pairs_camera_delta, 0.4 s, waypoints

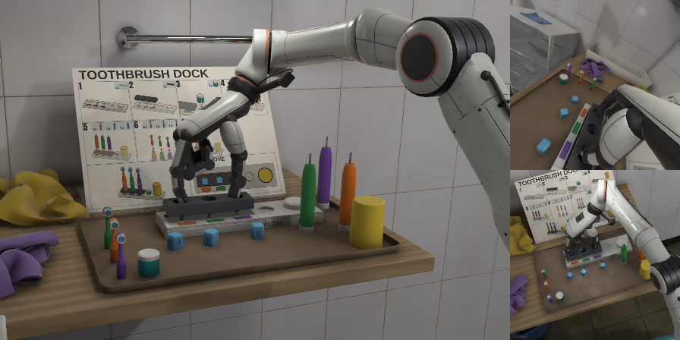R -84 46 1094, 3 99 10, -93 6 -36, 46, tips 21 21 176, 21 113 178, 9 64 89, -14 60 80, -31 60 72. Camera 1190, 3 -97 -26

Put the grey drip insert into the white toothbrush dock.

position x=+1 y=+2 z=+1 rotation rx=-0.1 ry=+0.1 rz=-0.3 grip=-16 thumb thumb_x=+1 thumb_y=+13 thumb_z=-1 index index_x=+1 index_y=-13 index_z=-1 middle middle_x=+0 middle_y=+0 middle_z=+0 ring ring_x=+0 ring_y=+0 ring_z=+0 little little_x=+1 little_y=+0 little_z=+0
